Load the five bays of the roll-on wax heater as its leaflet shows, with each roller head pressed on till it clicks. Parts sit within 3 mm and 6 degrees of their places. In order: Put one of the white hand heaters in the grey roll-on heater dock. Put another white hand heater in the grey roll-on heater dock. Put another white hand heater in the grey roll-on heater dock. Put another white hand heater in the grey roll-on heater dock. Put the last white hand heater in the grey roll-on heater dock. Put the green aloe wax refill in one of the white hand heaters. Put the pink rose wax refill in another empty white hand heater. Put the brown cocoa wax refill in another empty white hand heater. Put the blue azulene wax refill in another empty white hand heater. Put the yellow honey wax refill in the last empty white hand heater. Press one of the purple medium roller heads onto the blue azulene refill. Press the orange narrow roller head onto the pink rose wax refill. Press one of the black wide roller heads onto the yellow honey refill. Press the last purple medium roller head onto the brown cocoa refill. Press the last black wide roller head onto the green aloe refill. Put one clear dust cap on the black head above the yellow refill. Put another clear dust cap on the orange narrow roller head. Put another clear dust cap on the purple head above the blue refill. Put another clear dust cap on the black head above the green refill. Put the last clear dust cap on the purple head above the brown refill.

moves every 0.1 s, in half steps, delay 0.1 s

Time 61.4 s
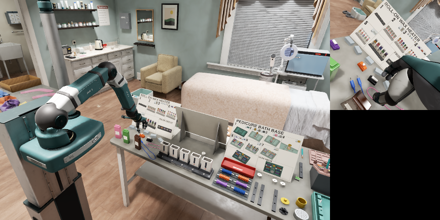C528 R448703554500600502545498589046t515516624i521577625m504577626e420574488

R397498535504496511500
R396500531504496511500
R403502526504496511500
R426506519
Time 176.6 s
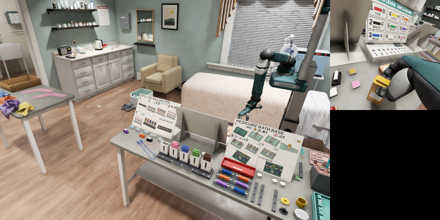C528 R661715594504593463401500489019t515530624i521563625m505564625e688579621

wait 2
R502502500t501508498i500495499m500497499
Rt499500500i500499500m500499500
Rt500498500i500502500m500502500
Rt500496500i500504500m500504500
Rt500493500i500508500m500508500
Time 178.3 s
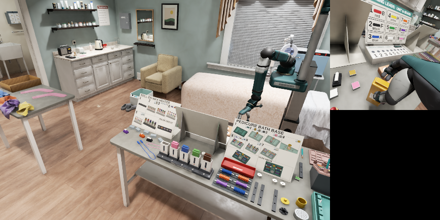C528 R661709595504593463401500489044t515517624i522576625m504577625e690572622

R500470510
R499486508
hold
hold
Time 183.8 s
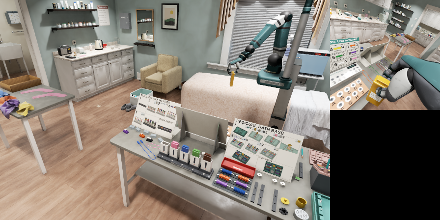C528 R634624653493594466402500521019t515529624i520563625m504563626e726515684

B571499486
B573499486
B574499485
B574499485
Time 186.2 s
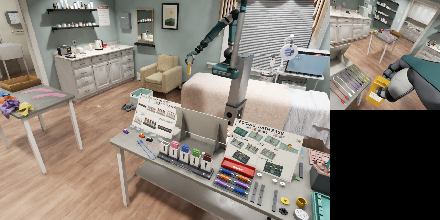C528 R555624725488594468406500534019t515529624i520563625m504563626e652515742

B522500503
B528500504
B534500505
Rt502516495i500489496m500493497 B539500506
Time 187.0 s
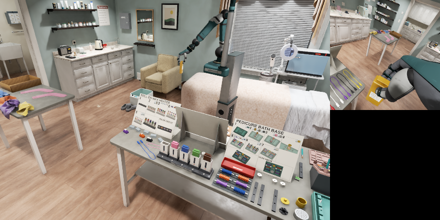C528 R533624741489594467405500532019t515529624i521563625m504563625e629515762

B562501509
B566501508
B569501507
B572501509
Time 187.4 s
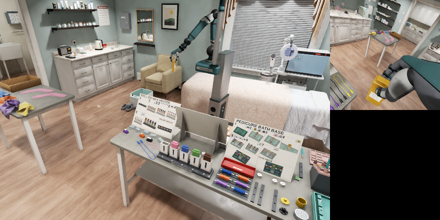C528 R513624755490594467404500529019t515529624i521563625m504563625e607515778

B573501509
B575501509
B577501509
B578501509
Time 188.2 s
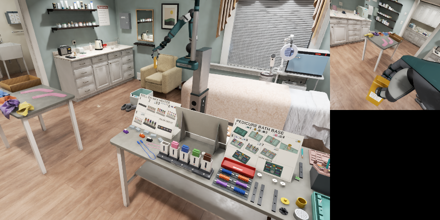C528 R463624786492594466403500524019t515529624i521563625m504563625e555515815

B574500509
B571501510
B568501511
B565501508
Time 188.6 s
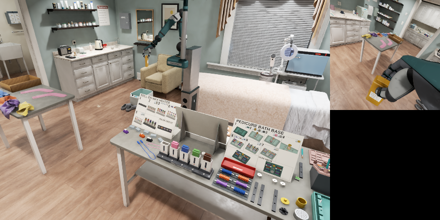C528 R438624800493594466402500521019t515529624i521563625m504563625e530515831

B562500507
B558500507
B553500507
B549500507
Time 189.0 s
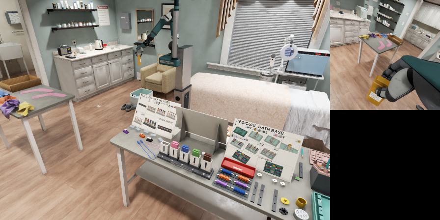C528 R417624811494594466402500519019t515529624i521563625m504563625e509515843

B544500506
B539500506
B533500505
B527500504
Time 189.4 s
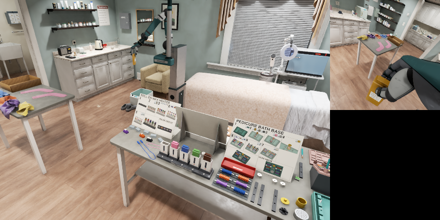C528 R402624818494594466401500517019t515529624i521563625m504563625e495515852

B521500503
B515500502
B509500501
B504500502
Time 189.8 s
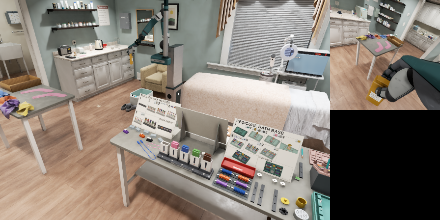C528 R395624822494594466401500516019t515529624i521563625m504563625e489515855

B503500505
B506500511
B510500519
B514501526
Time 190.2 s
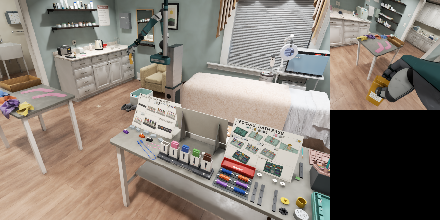C528 R395624820495594466401500514019t515529624i521563625m504563625e487515856

R498500500 B518501533
B522501538
B526501544
R500500500 B529502551
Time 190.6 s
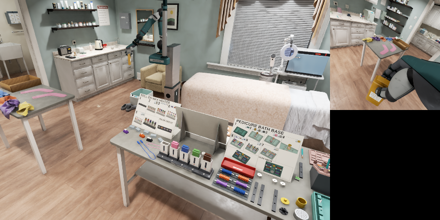C528 R391624813498594465400500504019t515529624i521563625m504563625e478515858

B532502557
B535502561
B538502565
B540503571
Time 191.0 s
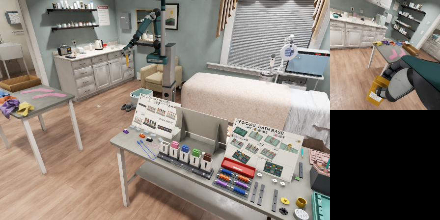C528 R386624800504594466401500487019t515529624i521563625m504563625e464515859

B543503576
B545504579
R500500498 B547504582
R500500498 B547504584
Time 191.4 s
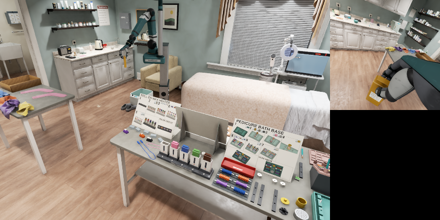C528 R384624782512594467406500465019t515529624i521563625m504563625e446515857

B548504584
B549504587
R502498498500500500500 B550504588
B549504587
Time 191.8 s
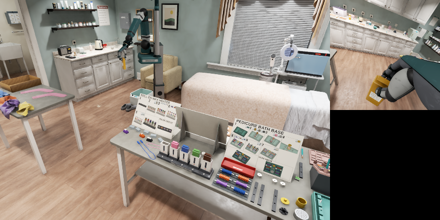C528 R385624762520594471418500443019t515529624i521563625m504563625e427515850

B549504586
B549505586
R500500500 B547504584
B546504580
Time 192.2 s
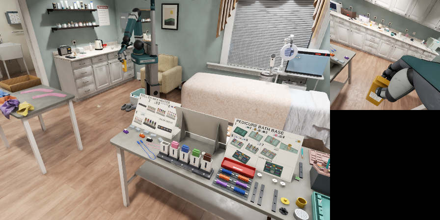C528 R392624743527594477435500424019t515529624i521563625m504563625e410515839

B544504577
B543504575
B540504570
B538503565
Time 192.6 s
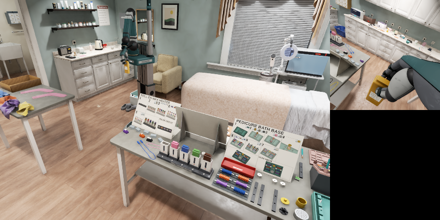C528 R402624727531594484454500411019t515529624i521563625m504563625e398515825

B535503560
B532503555
B528502549
R500498502 B525502540
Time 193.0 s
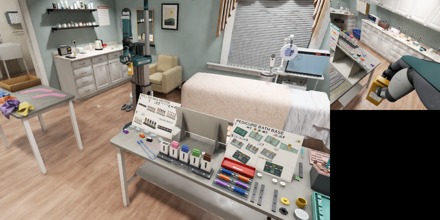C528 R412624717533594490471500404019t515529624i521563625m504563625e391515813

B522502534
B518502529
B514501522
R500500500 B510501516
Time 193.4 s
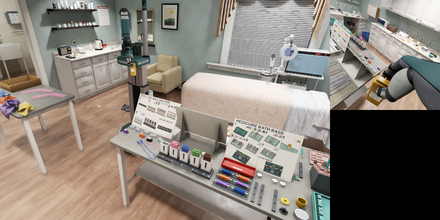C528 R419624712534594493481500402019t515529624i521563625m504563625e388515806

B506501510
R498498500
R498498502
hold
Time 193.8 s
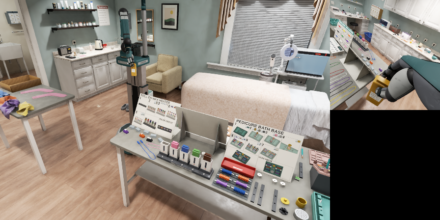C528 R419624710534594494482500402019t515529624i521563625m504563625e387515805

hold
hold
hold
hold
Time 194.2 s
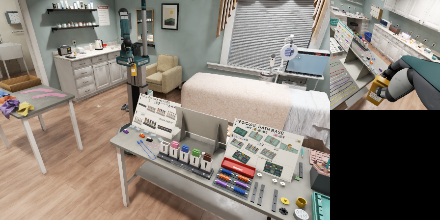C528 R420624711534594494483500402019t515529624i521563625m504563625e387515805

hold
hold
B500500500
B502500500
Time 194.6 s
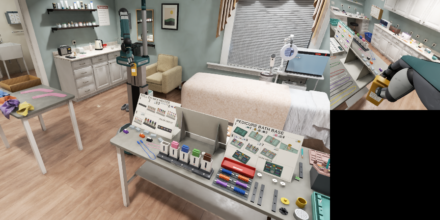C528 R420624711534594494483500401019t515529624i521563625m504563625e387515805

B506500500
B512500499
B518500497
B524500495
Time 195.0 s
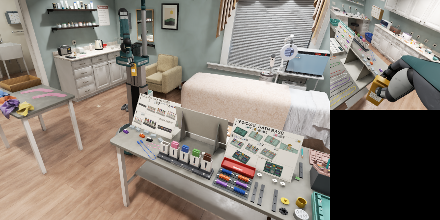C528 R419624707534594494484500401019t515529624i521563625m504563625e385515801

B530500494
B536499493
B542499493
B547499494
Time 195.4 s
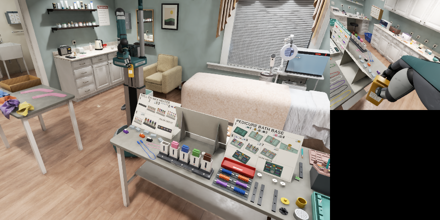C528 R412624695534594494484500401019t515529624i521563625m504563625e378515788

B551499495
B556498495
B560498497
B564498499
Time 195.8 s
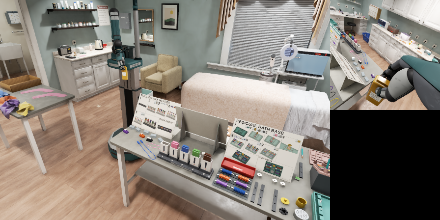C528 R400624675534594494483500401019t515529624i521563625m504563625e366515769

B567499501
B571499502
B573499502
B574499502
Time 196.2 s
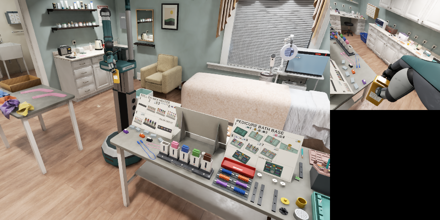C528 R385624650534594494483500401019t515529624i521563625m504563625e352515744

B576499503
B577499503
B578499503
B577499504
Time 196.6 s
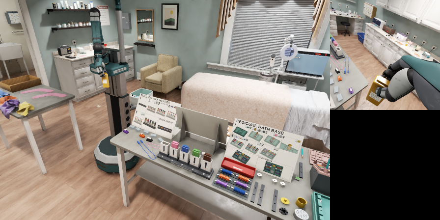C528 R369624623534594494483500401019t515529624i521563625m504563625e336515717

B577500504
B575500504
B574500502
B572500501
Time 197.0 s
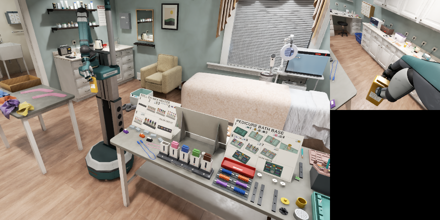C528 R354624596534594495484500401019t515529624i521563625m504563625e320515689

B570500502
B567500502
B563500501
B559500501
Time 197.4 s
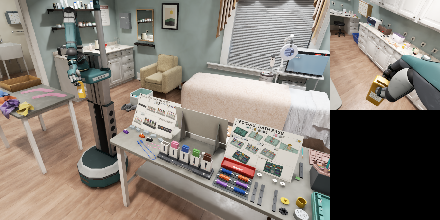C528 R340624571534594495485500401019t515529624i521563625m504563625e306515665

B555500501
B551500501
B546500501
B540500501
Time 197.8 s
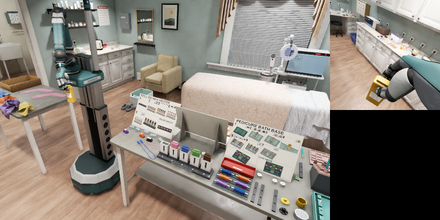C528 R330624552534594495485500401019t515529624i521563625m504563625e295515646

B535500501
B529500500
B523500500
B517500500
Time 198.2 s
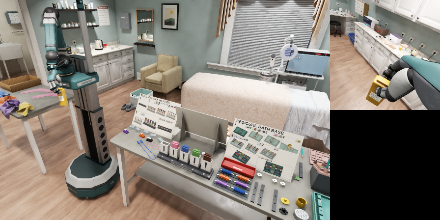C528 R324624541534594495485500401019t515529624i521563625m504563625e289515635

B511500500
B505500500
B503500501
B506500505
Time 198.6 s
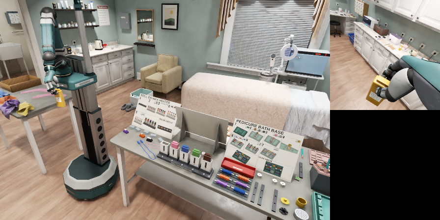C528 R323624539534594495485500401019t515529624i521563625m504563625e288515632

B511500511
B517500517
B522500522
B527500528
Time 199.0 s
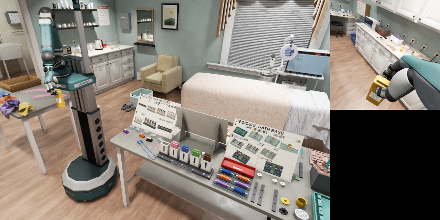C528 R324624535534594496489500401019t515529624i521563625m504563625e285515626

B531501533
R500500500 B536501538
B541501542
B545502546
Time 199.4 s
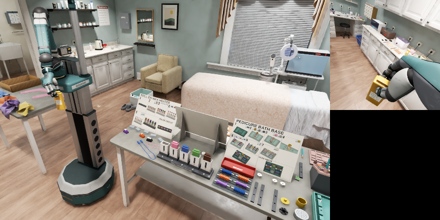C528 R329624526535594500500500400019t515529624i521563625m504563625e281515613

B550502551
R502500500 B554502554
B557503557
B560503562
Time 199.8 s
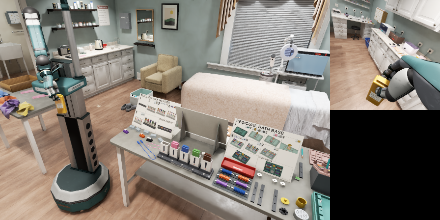C528 R338624513534594505515500401019t515529624i521563625m504563625e277515591

B563504564
B567504567
B569505569
B572505571
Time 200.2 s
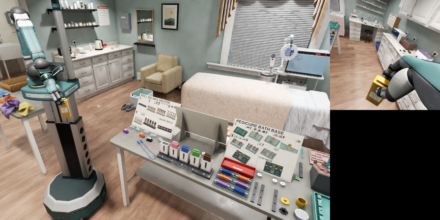C528 R352624499533594512534500406019t515529624i521562625m504563625e277515564

B573505573
B575506574
B577506577
B578506576
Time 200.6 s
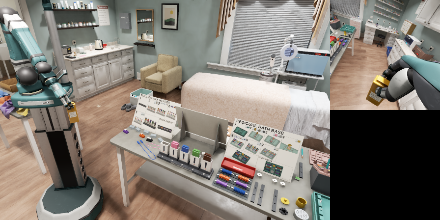C528 R371624487529594519554500416019t515529624i521562625m504563625e283515534

B578506575
B579506577
R502498502 B578506576
B578506577
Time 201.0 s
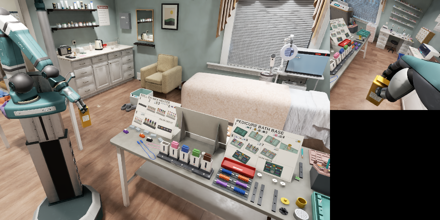C528 R392624478524594525571500430019t515529624i521562625m504563625e297515504

B577506576
B577506575
R500500502 B575506574
B573506571
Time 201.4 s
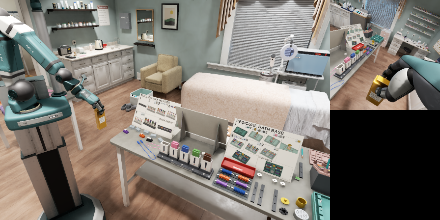C528 R415624474518594530585500447019t515529624i521562625m504563625e316515479

B571505569
B569505566
B566505565
B563505562
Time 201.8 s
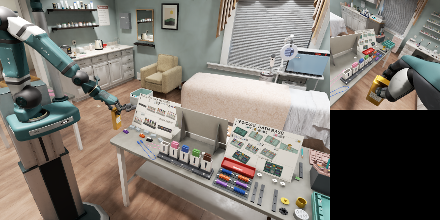C528 R436624476512594533594500466019t515529624i521562625m504563625e338515460

B560504558
B557504554
B554503550
B549503545
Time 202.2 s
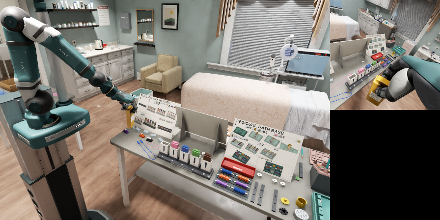C528 R453624480506594534598500482019t515529624i521562625m504563625e359515448

B545502541
R498498500 B540502537
B536502532
B531501527
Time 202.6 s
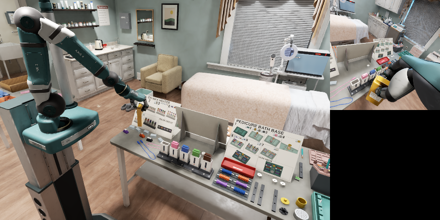C528 R465624486502594535600500494019t515529624i521562625m504563625e375515442

B526501521
B522501517
R498500498 B517501513
B511501508
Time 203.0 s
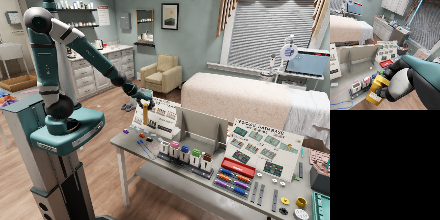C528 R471624488500594535600500500019t515529624i521562625m504563625e384515439

B506500504
R498498500
hold
hold
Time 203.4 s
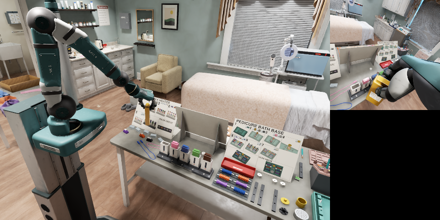C528 R472624488500594535600500501019t515529624i521562625m504563625e386515439

hold
B500500500
B504500500
B513500502
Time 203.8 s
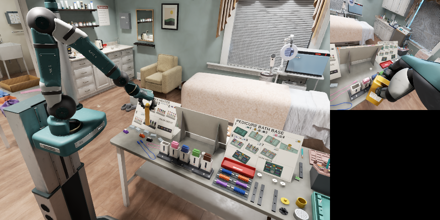C528 R472624488500594535600500501019t515529624i521562625m504563625e386515439

B523500503
B533500502
B542500502
B551500504
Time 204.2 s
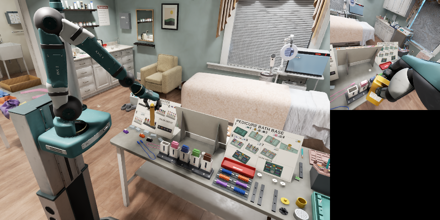C528 R483624486499594535600500503019t515529624i521562625m504563625e398515435

B558500506
B563500508
B567500510
B571500511
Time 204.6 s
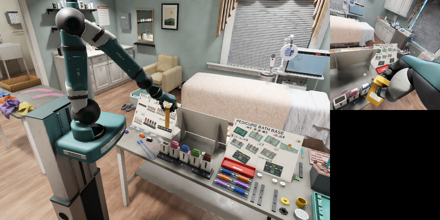C528 R506624481498594535600500506019t515529624i521562625m504563625e422515427

B572500512
B572500513
B570500513
B567500513
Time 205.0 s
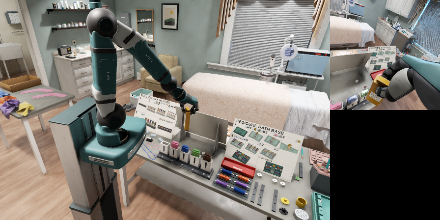C528 R533624475497594535600500509019t515529624i521562625m504563625e451515419

B562500512
B556500512
B548500510
B541500509
